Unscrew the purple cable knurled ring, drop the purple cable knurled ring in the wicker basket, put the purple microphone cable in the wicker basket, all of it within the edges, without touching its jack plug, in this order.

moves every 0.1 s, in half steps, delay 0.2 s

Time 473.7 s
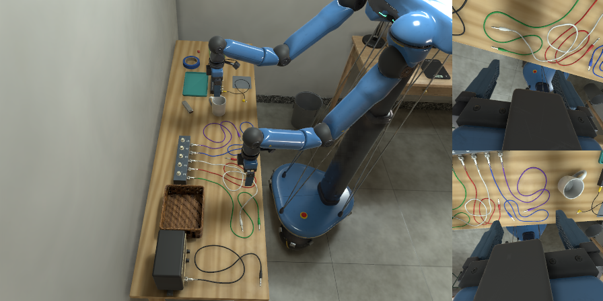C552 R500759547500600500490500600094e574723566 L534781441500600500490500600094e608742464

hold
B501502500
B505507500
B509513500
B513519500
B518525500
L497504493 B522531500
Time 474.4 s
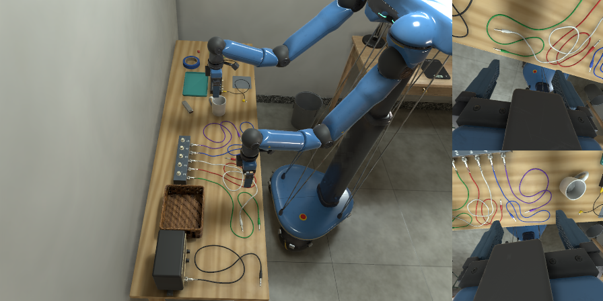C552 R498758543500600500490500600094e572723563 L532781438500600500490500600094e606742461

B524536500
B527539499
B529541499
B530543500
B530544500
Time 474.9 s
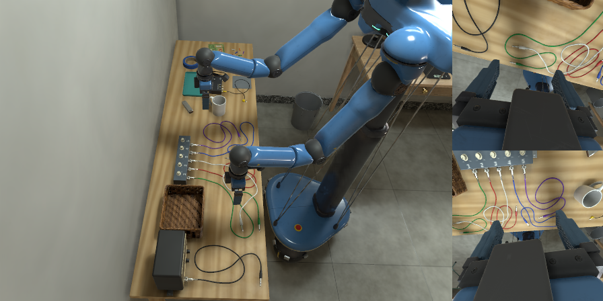C552 R486759523500600500490500600094e561723545 L520781417500600500491500600094e596742442

B531544500
B530543500
B528541499
B526538499
B523534500
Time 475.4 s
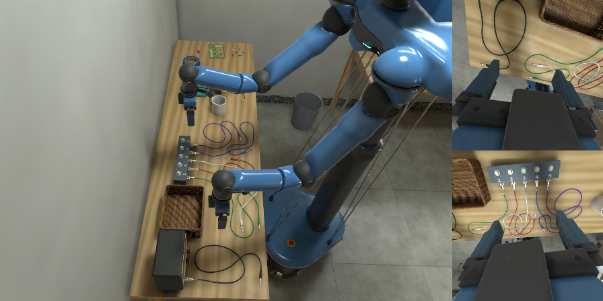C552 R472759497500600500490500600094e547723520 L506781392500600500491500600094e581742417

B520529500
B516523500
B512517500
R503498505 B508511500
hold
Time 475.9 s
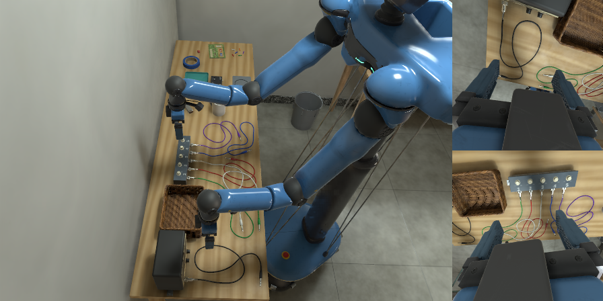C552 R462759480500600500491500600094e537723501 L496782374500600500491500600094e571742398

hold
hold
hold
hold
hold
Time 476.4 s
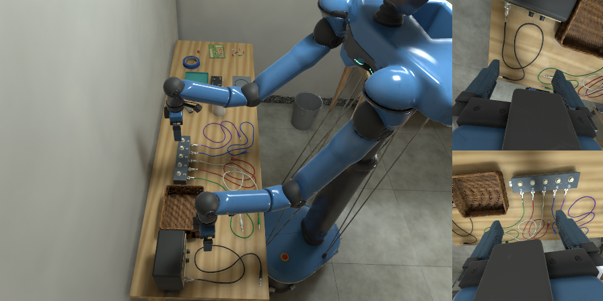C552 R462759479500600500491500600094e535723498 L495781373500600500491500600094e569742396

R505514515496502499460 L499498496500500502500
R511530541490502500460 L501492496499500504500
R518546566485504501460 L501484496498498508500
R523554579482504500460 L503478497500496510500
R524558583480504499460 L501472494499496512500
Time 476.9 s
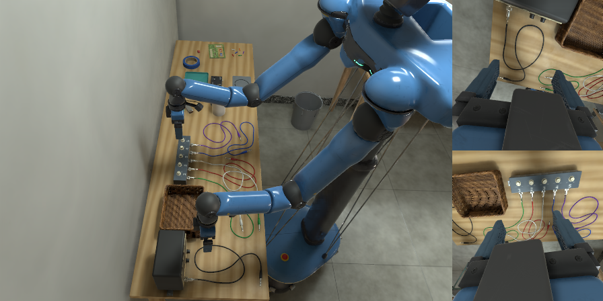C552 R463763484500600495492505600077e537726501 L495780372498600500490500600094e570742396

R522558583482504498471 L500470490497498514500
R521560581482506498500 L499470485498498516500
R521560579482506500500 L499470485498496518500
R523558581482504500500 L499470485498496516500
R523556581482504500500 L501470488499496514500
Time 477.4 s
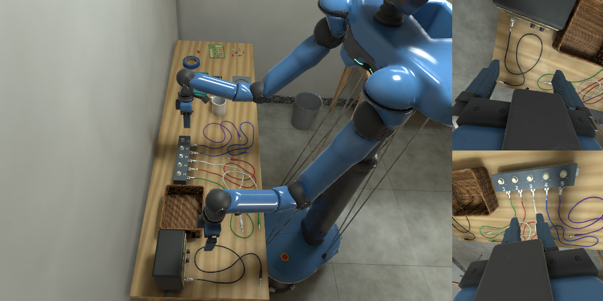C552 R469779507501597477497523597027e546735516 L495772370484599498487500599094e573744395

R520552574484504500500 L502474492498498508500
R518544564486504499500 L504478493
R512532546490504500500 L502484492
R507522530494502501500 L501490494
R505512515496500499500
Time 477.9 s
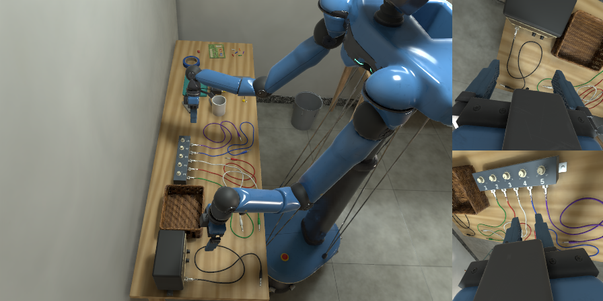C552 R474793526500592462500538592027e551738528 L495765367476597496485500599094e576745395

L500498498
hold
hold
hold
hold
R500502500 L500504500
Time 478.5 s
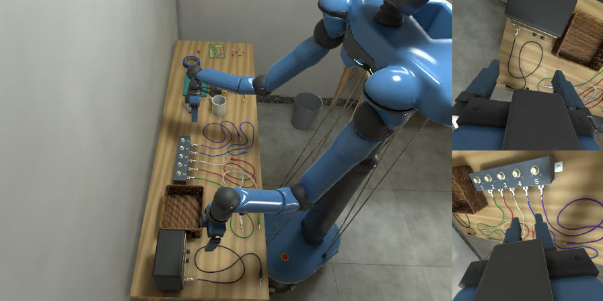C552 R475796529500591459501541591027e551737530 L495764366477597496485500599094e575744394

R500512500e502514500 L500514500e502514500
R500528500e502532500 L500528500e502530500
R500540500e502542500 L500540500e502542500
R500550500e500542500 L500548500e504544501
R500552500e500542500 L500552500e506544501
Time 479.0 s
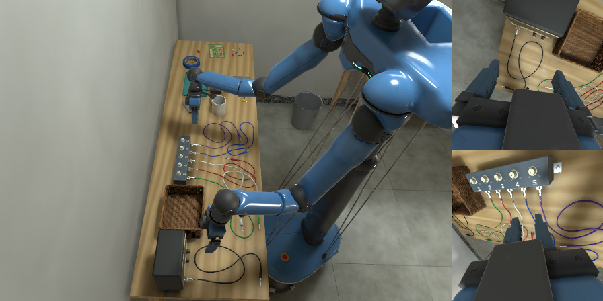C552 R475800529500591459501541591027e551740530 L495769366476597496485500599094e575748394

R500544500e500542500 L500546500e504542501
R500538500e500542500 L502538500e502542500
R500540500e500542500 L502538500e502542500
R502542500e502542500 L500542500e502542500
R502540500e502542500 L500542500e502542500
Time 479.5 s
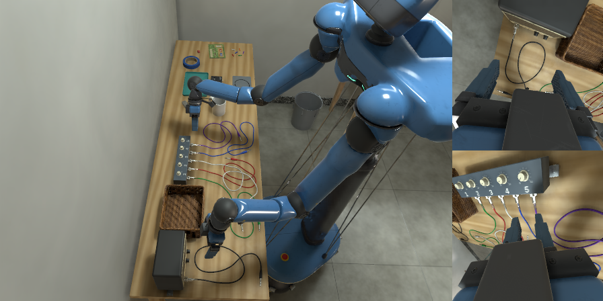C552 R475813529500591459501541591027e551752530 L495782366476597496485500599094e576759395

R500538500e502542500 L500538500e500542500
R500538500e500542500 L500536500e500542500
R500530500e502542498 L500530500e498540500
R500518500e502532498 L500518500e497528497
hold
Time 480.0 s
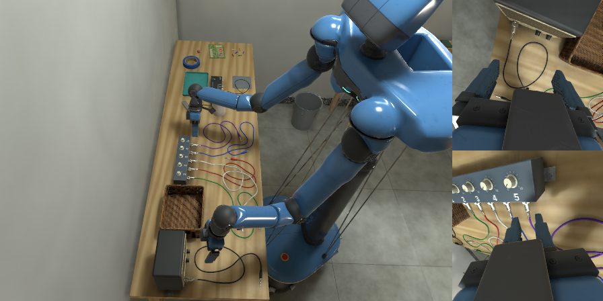C552 R475824529500591459501541591027e551763530 L495793366477597496485500599094e576771395

hold
hold
hold
hold
R497524487496502499500
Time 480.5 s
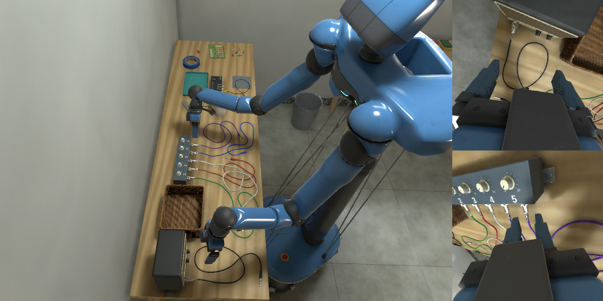C552 R475826529500591459501541591027e552767530 L495794366476597496485500599094e575774394

R492550473492502500500
R491560469492500500500
R492554473494500501500
R495532485496500501500
hold
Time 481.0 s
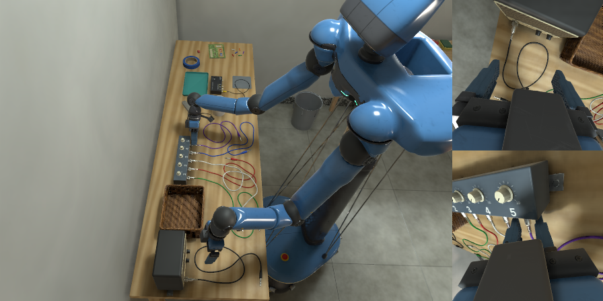C552 R473836524500589455501545589027e549766530 L495795366477597496485500599094e575774394

hold
hold
hold
hold
R500500500500500500473
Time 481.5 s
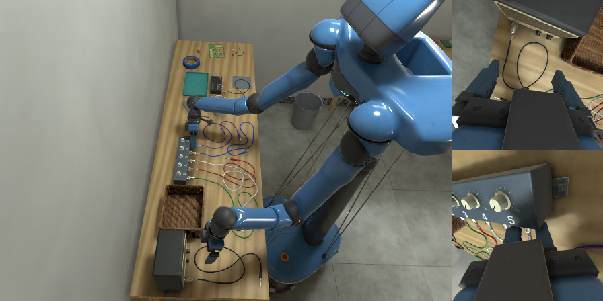C552 R473838523500589453501547589027e547765530 L495794366477597496485500599094e575774394

hold
hold
hold
hold
hold
hold
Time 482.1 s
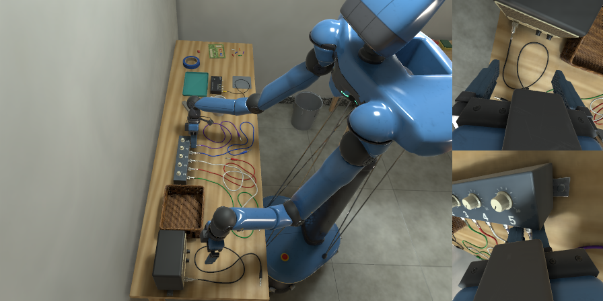C552 R473838522500588453501547588018e547765530 L495795366477597496485500599094e575774394

hold
R500502502520500501500
R502502502541500499500
R502500502549500501500
R500500502549500501500
R500500502548500499500
R500498502543500500500
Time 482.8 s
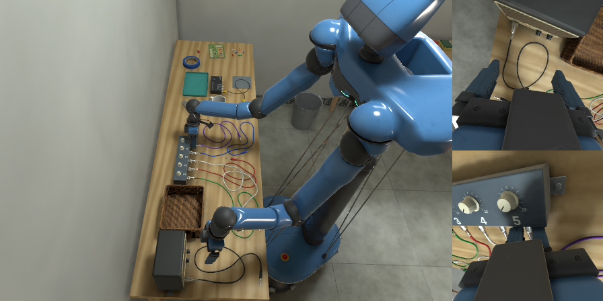C552 R473838523499597476501524597018e551768524 L495795366477597496485500599094e575774394

R500498502520500501500
R500500500496500501500
R500500500490500500500
hold
hold
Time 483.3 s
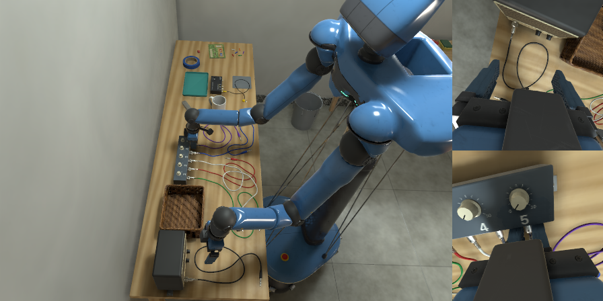C552 R473839523500600502502498600018e552769518 L495795366477597496485500599094e575774394

hold
R500494500500500500510
R500492500500500500506
hold
R500490500
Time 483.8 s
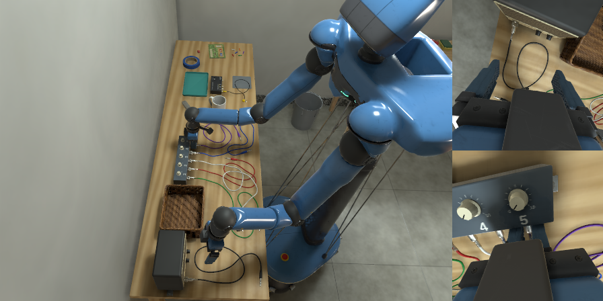C552 R473839523500600500502500600018e552769518 L495795366477597496485500599094e575774394

hold
hold
hold
L500500500
hold
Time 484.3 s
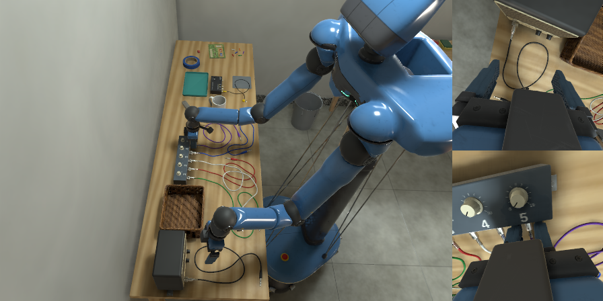C552 R473837523500600500502500600024e552769518 L495794366476597496485500599094e575774394

hold
hold
hold
hold
R502500500
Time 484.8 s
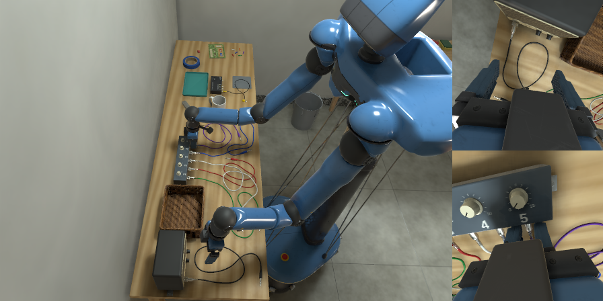C552 R473837523500600500502500600024e552769518 L495794366477597496485500599094e575774394

hold
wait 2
R501498506
R500500510
R500520508
R501540504
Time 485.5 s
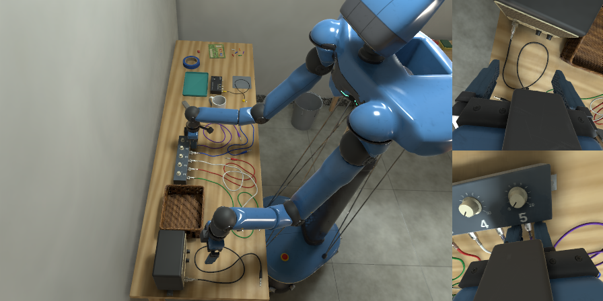C552 R473837524500600500502500600024e552769519 L495795366477597496485500599094e575774394

R501532494
R500510484
R501480486
R501458494
R500468508
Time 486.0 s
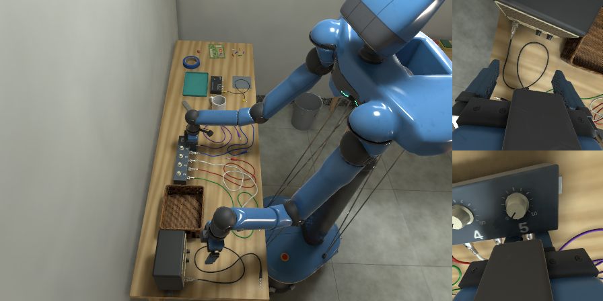C552 R473843523500600500502500600025e551769518 L495795366477597496485500599094e575774394

R500490518
R501522515
R499542504
R499532494
R500508484
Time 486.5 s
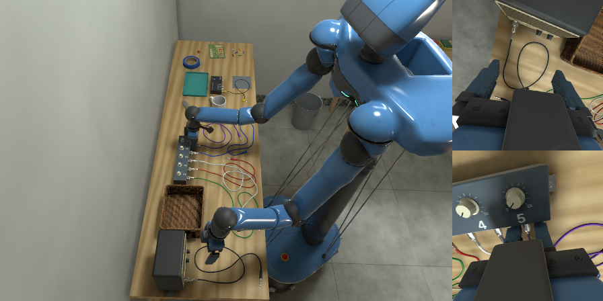C552 R473839524500600500501500600025e552769519 L495795366476597496485500599094e575774394

R501480486
R501458494
R500466508
R500490516
R501522515
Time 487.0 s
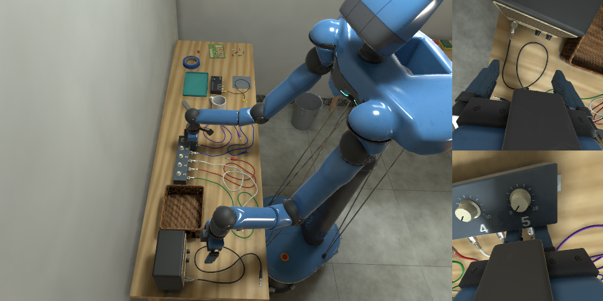C552 R473839523500600500502500600024e552769518 L495794367477597496486500599094e575774394

R499542506
R499532494
R500508484
R501480486
R501458494
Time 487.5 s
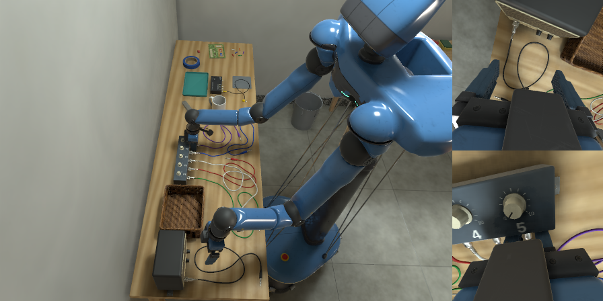C552 R473843524500600500501500600024e551768519 L495795366477597496485500599094e575774394

R500466508
R500490516
R501522515
R499542506
R499532494
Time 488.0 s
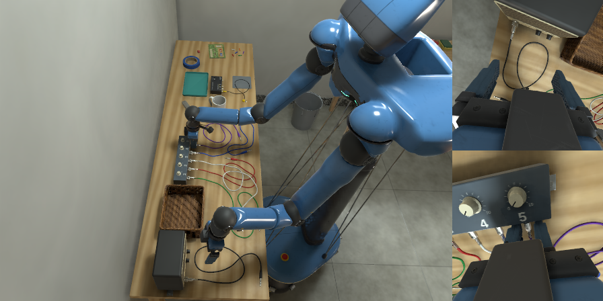C552 R473837524500600500502500600025e552769519 L495794366477597496485500599094e575774394

R500508484
R501480486
R501460494
R500468508
R500488516
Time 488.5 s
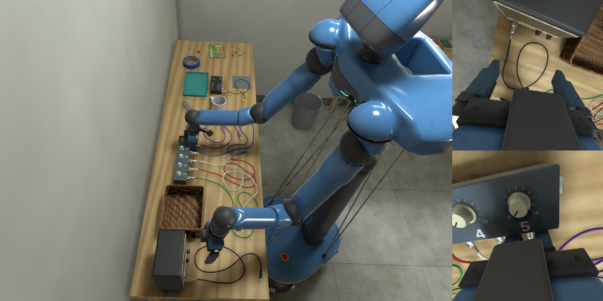C552 R473841523500600500502500600025e552769518 L495794367477597496486500599094e575774394

R501520515
R501542506
R499534494
R500510484
R501478486
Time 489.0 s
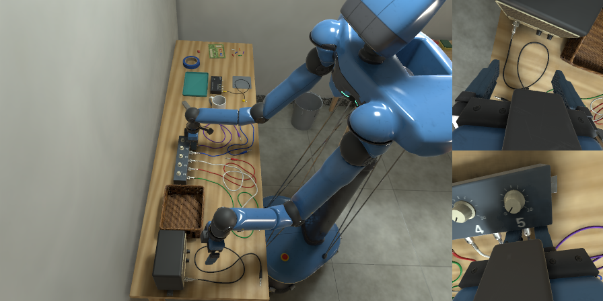C552 R473841524500600500501500600025e552769519 L495795366476597496485500599094e575774394

R501458494
R500468508
R500490516
R501522515
R499542506
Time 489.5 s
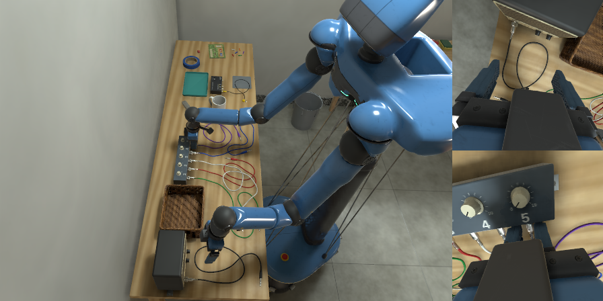C552 R473837523500600500502500600024e552769518 L495794367477597496485500599094e575774394

R499532494
R500508484
R501480486
R502458492
R500468502
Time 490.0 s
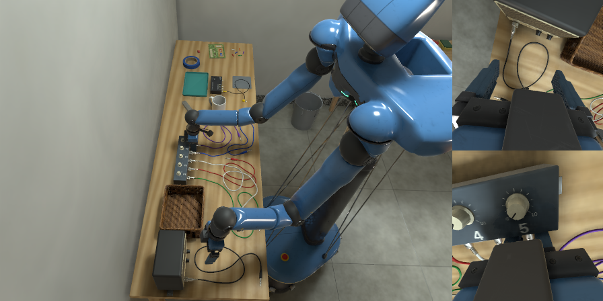C552 R473843523500600500502500600025e551769518 L495795366477597496485500599094e575774394

R501488506
R501500506
hold
hold
hold
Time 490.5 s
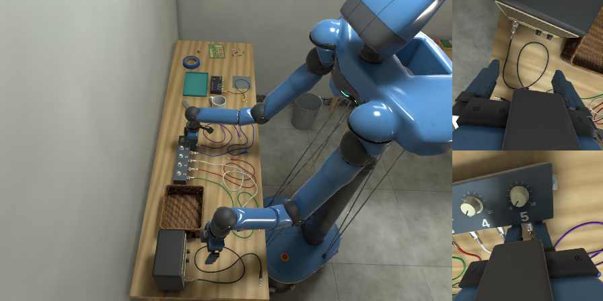C552 R473837523500600500502500600024e552769518 L495795366477597496485500599094e575774394

R501496506
R500498510
R500520508
R501540504
R501532494
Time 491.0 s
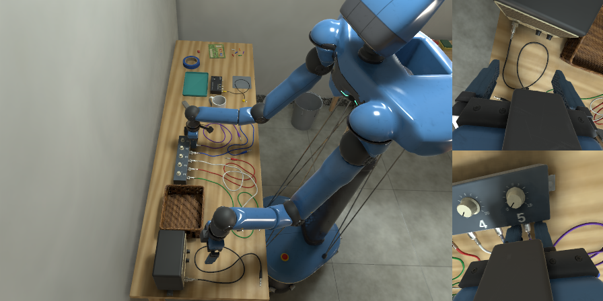C552 R473837524500600500501500600025e552769519 L495795366477597496485500599094e575774394

R500510484
R501480486
R501458494
R500468508
R500490518
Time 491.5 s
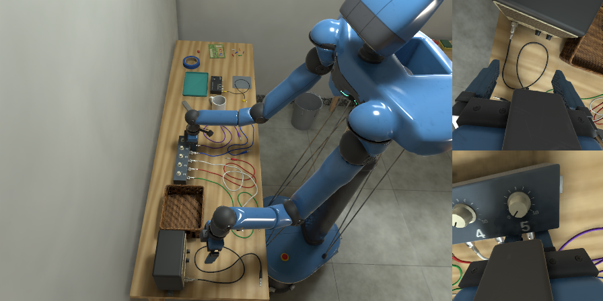C552 R473841523500600500502500600025e552769518 L495794367477597496486500599094e575774394

R501522515
R499542504
R499532494
R500508484
R501480486
